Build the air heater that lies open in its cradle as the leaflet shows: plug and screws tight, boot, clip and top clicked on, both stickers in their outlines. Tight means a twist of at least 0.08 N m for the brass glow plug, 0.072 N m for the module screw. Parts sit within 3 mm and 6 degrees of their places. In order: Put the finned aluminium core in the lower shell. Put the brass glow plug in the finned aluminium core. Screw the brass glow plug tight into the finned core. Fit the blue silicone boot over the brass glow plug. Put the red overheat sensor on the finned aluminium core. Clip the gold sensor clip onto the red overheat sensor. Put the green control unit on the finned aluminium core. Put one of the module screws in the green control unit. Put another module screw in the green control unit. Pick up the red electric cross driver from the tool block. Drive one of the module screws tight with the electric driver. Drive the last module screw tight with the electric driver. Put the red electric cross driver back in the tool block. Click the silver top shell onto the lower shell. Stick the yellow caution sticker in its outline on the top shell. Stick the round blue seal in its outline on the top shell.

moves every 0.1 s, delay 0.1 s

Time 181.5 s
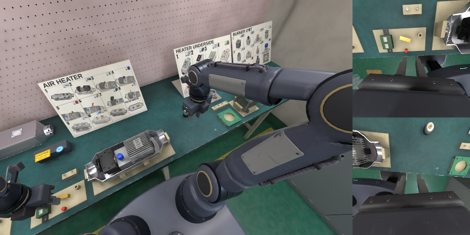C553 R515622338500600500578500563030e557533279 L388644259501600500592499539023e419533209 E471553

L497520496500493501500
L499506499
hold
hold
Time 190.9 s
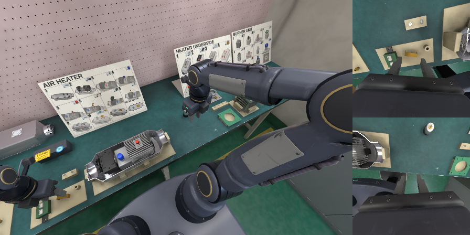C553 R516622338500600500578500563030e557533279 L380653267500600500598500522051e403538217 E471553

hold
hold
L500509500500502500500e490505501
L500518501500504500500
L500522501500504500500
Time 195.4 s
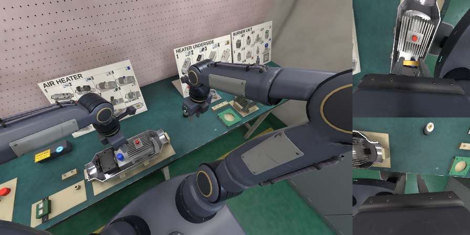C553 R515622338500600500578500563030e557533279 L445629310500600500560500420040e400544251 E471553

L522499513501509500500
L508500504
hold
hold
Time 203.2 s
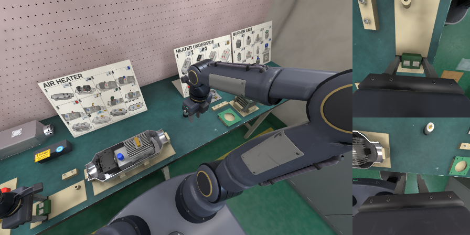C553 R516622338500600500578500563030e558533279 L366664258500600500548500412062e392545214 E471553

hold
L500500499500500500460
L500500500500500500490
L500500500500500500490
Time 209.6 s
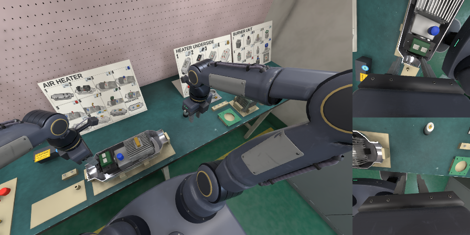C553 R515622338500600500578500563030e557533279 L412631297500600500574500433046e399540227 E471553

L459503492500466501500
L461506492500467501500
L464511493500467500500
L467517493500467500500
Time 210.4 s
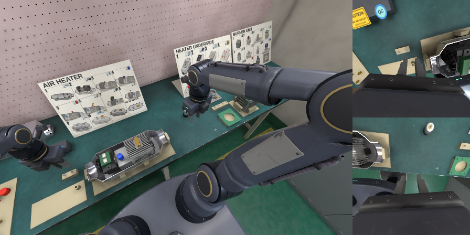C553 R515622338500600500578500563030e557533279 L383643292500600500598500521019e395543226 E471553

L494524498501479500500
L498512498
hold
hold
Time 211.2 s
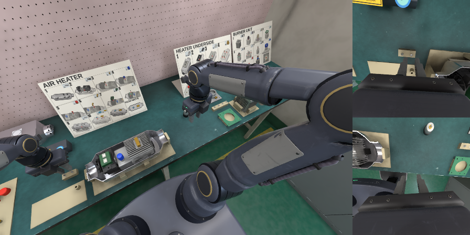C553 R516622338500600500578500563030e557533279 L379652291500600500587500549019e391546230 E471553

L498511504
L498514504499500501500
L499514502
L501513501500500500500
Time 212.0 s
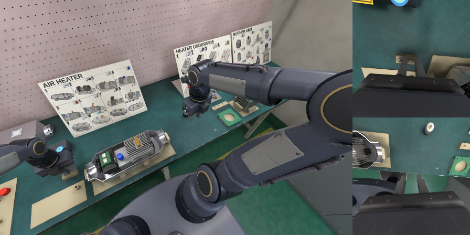C553 R516622338500600500578500563030e558533279 L379661293500600500587500549019e386550236 E471553

hold
hold
L501499499500500500481
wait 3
L500499500
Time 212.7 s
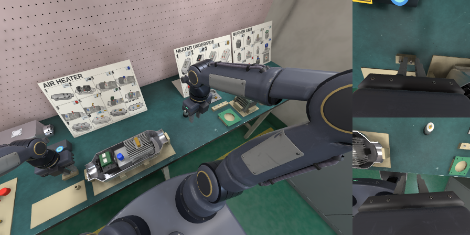C553 R516622338500600500578500563030e558533279 L379662293500600500587500549018e386550236 E471553

hold
hold
hold
L502486500
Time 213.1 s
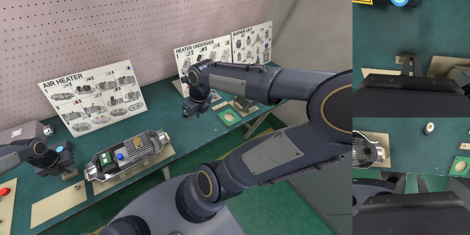C553 R516622338500600500578500563030e558533279 L378661293500600499587500549008e386550236 E471553

L504471500
L511456503
L520452506
L529452511
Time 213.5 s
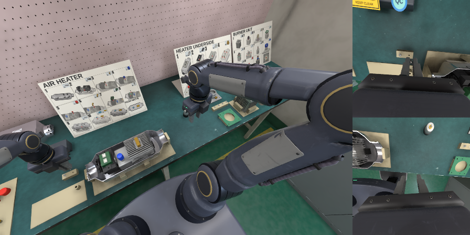C553 R516622338500600500578500563030e558533279 L381649294500600500587500549008e391546232 E471553

L535457513500500500500
L542467515e511493499
L547478516e505497507
L551489518e502500515
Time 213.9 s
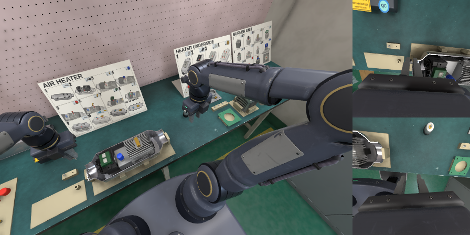C553 R515622338500600500578500563030e557533279 L396633300499600500587501549008e398540229 E471553

L552496518
L546501516
L534503511
L520503506
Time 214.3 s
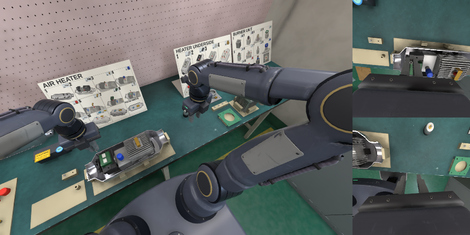C553 R515622338500600500578500563030e557533279 L415632307499600499587501549008e399541237 E471553

hold
hold
hold
hold
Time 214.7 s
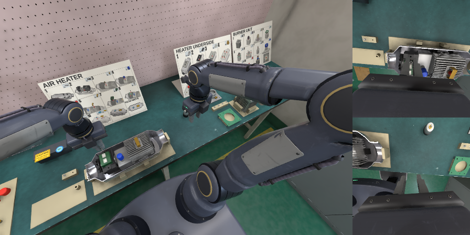C553 R516622338500600500578500563030e557533279 L419633308500600500587500549008e399541240 E471553

L499507499
L499513499
L499514499
L500509499
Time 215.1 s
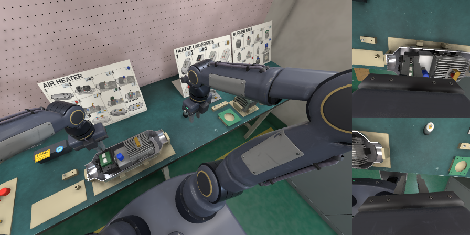C553 R515622338500600500578500563030e557533279 L418636308500600500587500549008e399542241 E471553

L500505499
hold
hold
hold
L501502499
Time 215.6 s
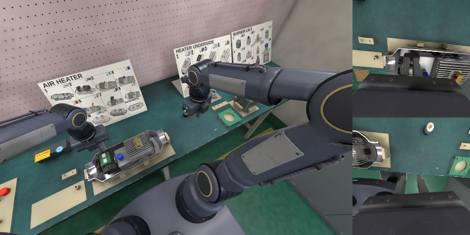C553 R516622338500600500578500563030e557533279 L418638308500600500587500549008e398542242 E471553

L501505499
L500506499
L500506499
hold
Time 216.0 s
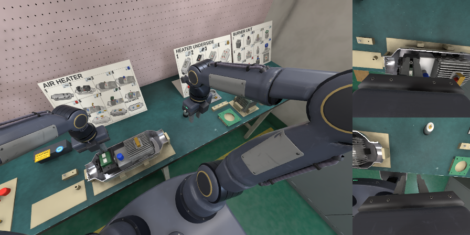C553 R515622338500600500578500563030e557533279 L418640308500600500587500549008e398543243 E471553

hold
L500501499501500500514
L500501499501500500511
hold
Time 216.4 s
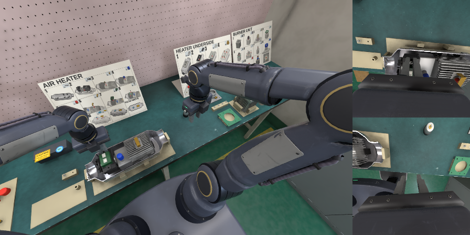C553 R515622338500600500578500563030e557533279 L418641308500600500587500549008e398543244 E471553

hold
hold
hold
L500497499
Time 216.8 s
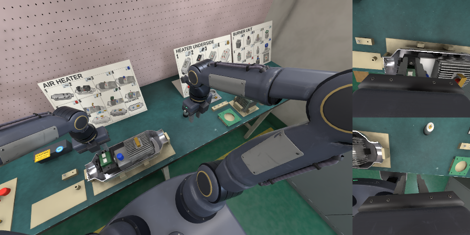C553 R515622338500600500578500563030e557533279 L418641308500600500587500549019e398543243 E471553

L500486499
L498476498
L487475493
L473483486
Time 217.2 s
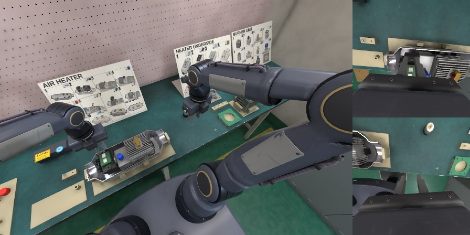C553 R516622338500600500578500563030e557533279 L418635308500600501587500549019e399542241 E471553

L459491481
L452497478
L448501476
L450503476
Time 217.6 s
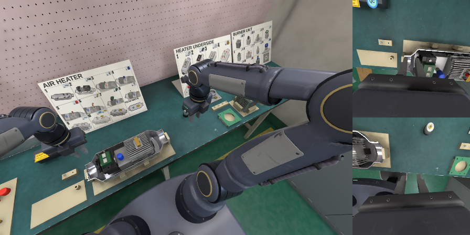C553 R515622338500600500578500563030e557533279 L401632300500600501587500549019e400539230 E471553

L451509476
L454517477e490506492
L460530481
L468538485
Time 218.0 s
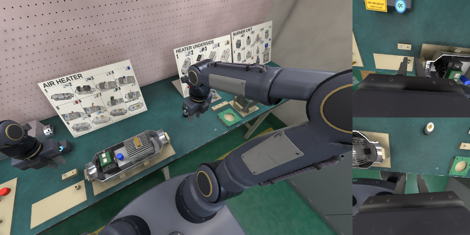C553 R515622338500600500578500563030e557533279 L381637291500600500587499549019e399540225 E471553

L479539490
L489532494
L496520497
L499507498
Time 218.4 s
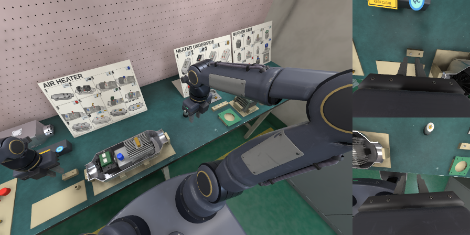C553 R516622338500600500578500563030e558533279 L373652288500600500587499549019e391545227 E471553

hold
hold
L501508499
L501517499499500500500
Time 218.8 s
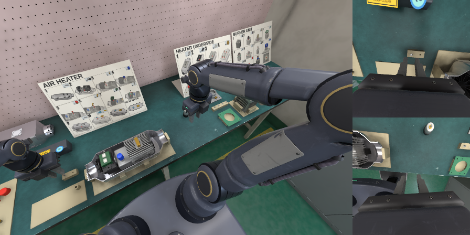C553 R516622338500600500578500563030e557533279 L373653288500600500587500549019e390546228 E471553

L501521499
L501517499
L501511499
L501505499
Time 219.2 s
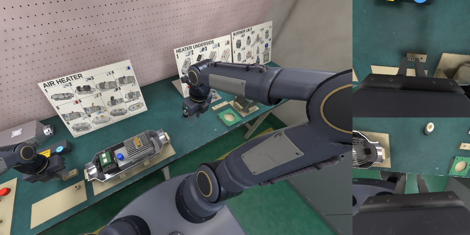C553 R516622338500600500578500563030e558533279 L373661287500600499587500549019e387549231 E471553

hold
hold
L501499500500500500481
hold
hold
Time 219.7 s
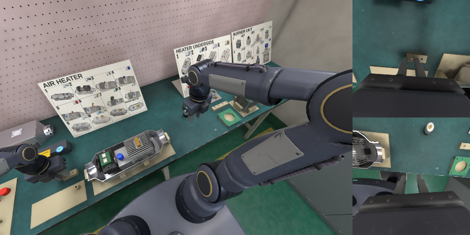C553 R516622338500600500578500563030e558533279 L373661288500600499587500549019e387549232 E471553

L500500499
hold
hold
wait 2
L502486499
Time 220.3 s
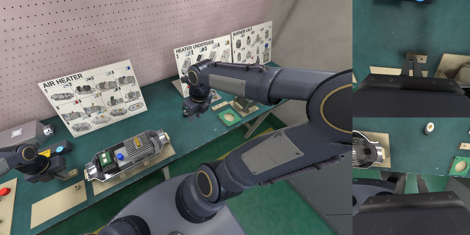C553 R515622338500600500578500563030e557533279 L373661288500600499587500549008e386549232 E471553

L504471499
L513457500
L523452501
L532453501
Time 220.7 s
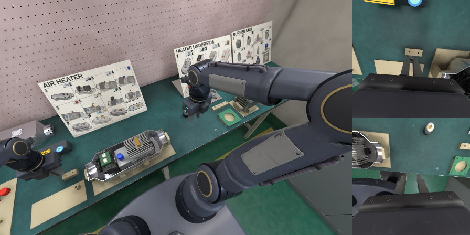C553 R516622338500600500578500563030e558533279 L376649288500600500587500549008e392545228 E471553

L538459501
L546467501
L552477501
L556488501
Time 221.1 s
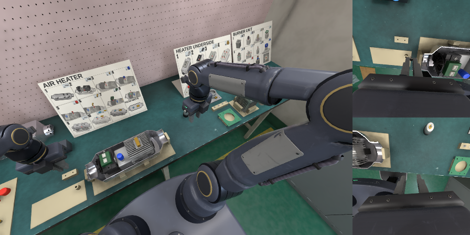C553 R515622338500600500578500563030e557533279 L393633288500600500587501549008e403538221 E471553

L557495502
L559499502
L557500501
L548502501
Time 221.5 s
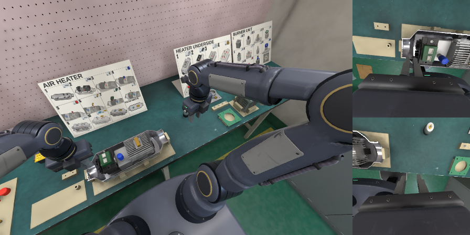C553 R515622338500600500578500563030e557533279 L416631289499600499587501549008e407536221 E471553

L538503501e495502512
L522502500e495502508
L508501499
hold
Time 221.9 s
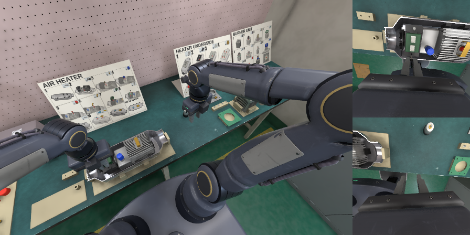C553 R515622338500600500578500563030e557533279 L429632290500600499587501549008e406536225 E471553

hold
L499507500501500500500
L499514500
L500514499
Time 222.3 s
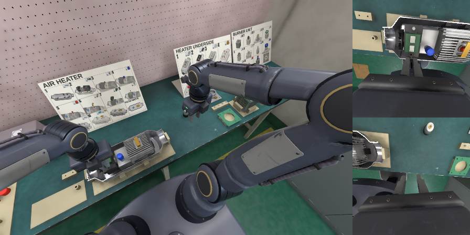C553 R515622338500600500578500563030e557533279 L429634290500600500587500549008e406536226 E471553

L500509499
L500505499
hold
hold
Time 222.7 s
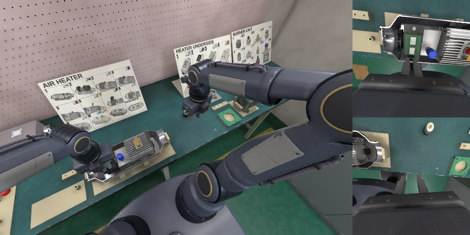C553 R515622338500600500578500563030e557533279 L429638290500600500587500549008e404537229 E471553

hold
L500502499
L500505499
L500507499
L501506500
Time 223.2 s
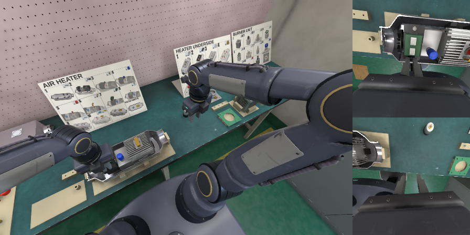C553 R515622338500600500578500563030e557533279 L429639290500600500587500549008e404537229 E471553

hold
L500501500
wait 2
L500501500501500500514
L500501500501500500511
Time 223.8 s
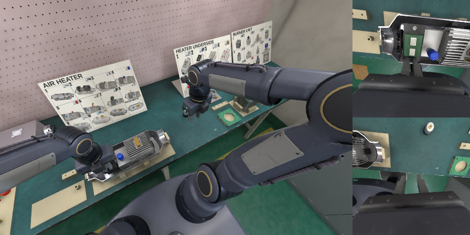C553 R515622338500600500578500563030e557533279 L429640290500600500587500549008e403538231 E471553

hold
hold
hold
hold
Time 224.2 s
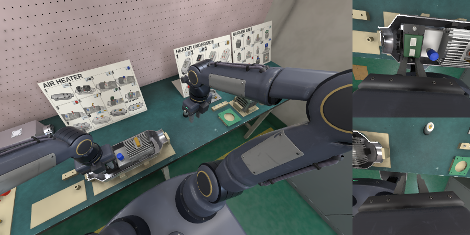C553 R515622338500600500578500563030e557533279 L429641290500600501587500549019e403538230 E471553

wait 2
L501488499
L499477498500500500511
L489473493500502500500
L477477487500503500500
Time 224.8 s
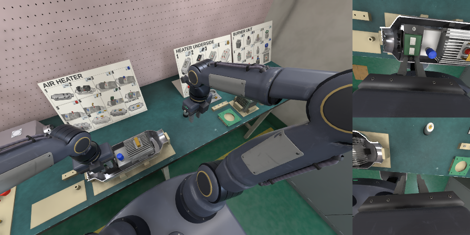C553 R515622338500600500578500563030e557533279 L429636290500600501587500549019e405537227 E471553

L463483479500504500500
L453486474500505500500
L449488472499506500500
L449489473499506500500
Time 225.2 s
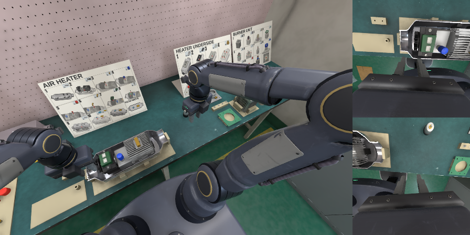C553 R515622338500600500578500563030e557533279 L415629283500600501590499544030e414534213 E471553

L449489473500506501500
L451490473500506501500
L459491477500505501500
L469493483499504501500
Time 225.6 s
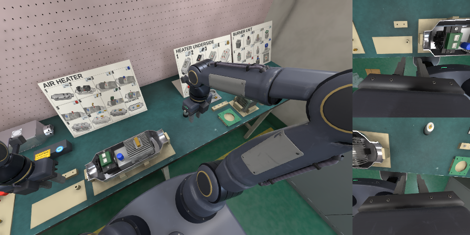C553 R515622338500600500578500563030e557533279 L395624272501600501593499537030e422533206 E471553

L483496491
L494499497
L499500499500500500500
hold
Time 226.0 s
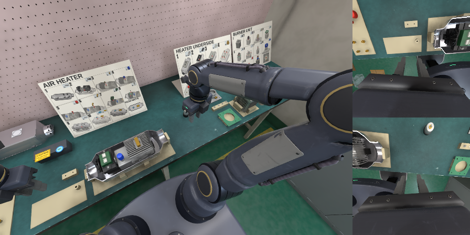C553 R515622338500600500578500563030e557533279 L386623268500600500594500534030e423533206 E471553

hold
hold
B501505500
B502514500
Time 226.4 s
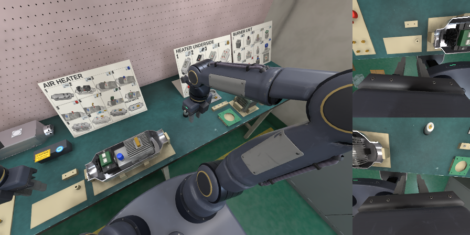C553 R515622338500600500578500563030e557533279 L386623268500600500594500534030e423533206 E471553

B503525499
B505534499
B506544499
B507552500
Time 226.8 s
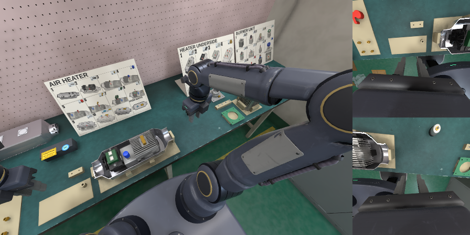C553 R515622338500600500578500563030e557533279 L386622267500600500594500534030e423532206 E471553

B508559499
B509565499
B509569499
B509570499
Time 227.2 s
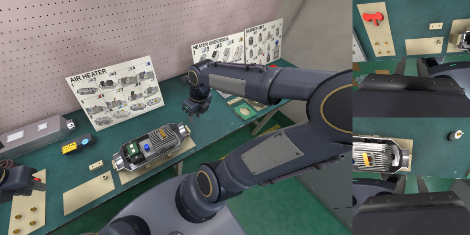C553 R515622338500600500578500563030e557533279 L386622268500600500594500534030e423533206 E471553

B510573499
B509570499
B509568499
B509565499
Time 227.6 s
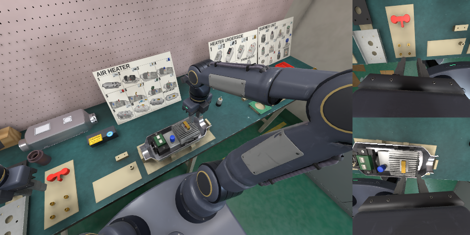C553 R516622338500600500578500563030e558533279 L386623268500600500594500534030e424533206 E471553

B508558500
B507552500
B506545499
B505534499
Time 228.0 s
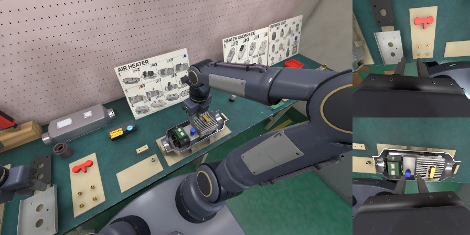C553 R516622338500600500578500563030e558533279 L386623268500600500594500534030e424533206 E471553

B503525499
B502514500
hold
hold
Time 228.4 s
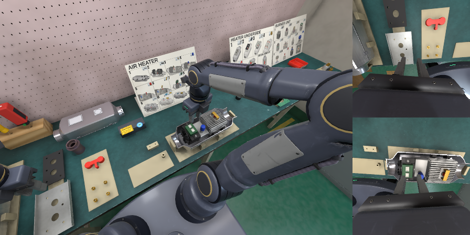C553 R516622339500600500578500563030e558533280 L386623268500600500594499534030e424533206 E471553

L502499500
hold
hold
E507499
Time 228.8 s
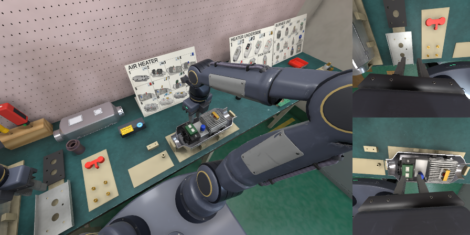C553 R515622338500600500578500563030e557533279 L386623268500600500594500534030e423533206 E471553

E529495
E561490
E589486
E600485
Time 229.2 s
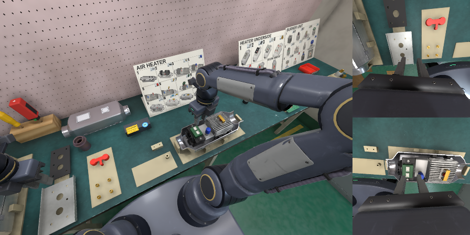C552 R525622336500600500583500556030e562534273 L390623277500600500597500525030e421533213 E476552

E589486
E560491
hold
hold
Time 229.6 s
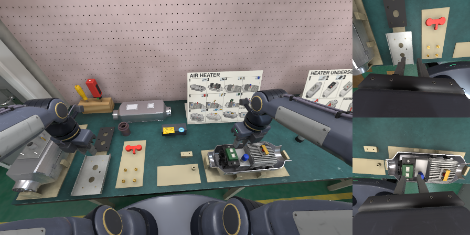C549 R562624317500600500598500521030e573535246 L415624312500600500599500488030e420534240 E498549

hold
hold
hold
hold
L496498514503499500535
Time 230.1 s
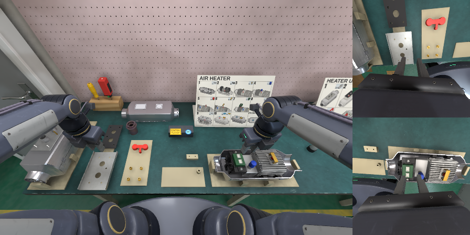C548 R566624314500600500599500517030e574535242 L418624315500600500599500483030e421534244 E500549

L491497530506498499500
L486496547510497498500
L484495557512497498500
L482494563514497499500
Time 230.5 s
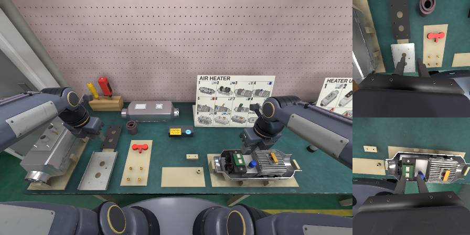C548 R566624314500600500599500517030e574535242 L414623329502599510599499486040e418535250 E500549

L481494565515497499500
L481494566515496499500
L481493565515496499500
L481492566515496499500
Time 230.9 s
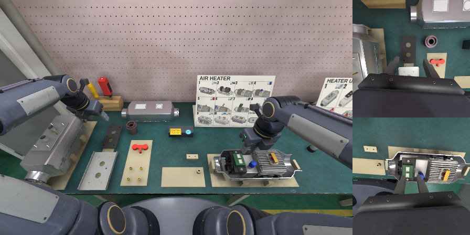C548 R566624314500600500599500517030e574535242 L407621356503596529600500491065e411538263 E500549

L481492566515496499500
L482492565515496500500
L481492565515497500500
L481492564515497500500
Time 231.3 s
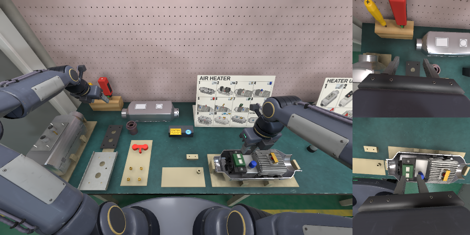C548 R566624314500600500599500517030e574535242 L399618383502588547600500496065e406545278 E500549

L481492561514496500500
L485492552512496500500e493524530
L489493540510498501500
L493496521506499501500
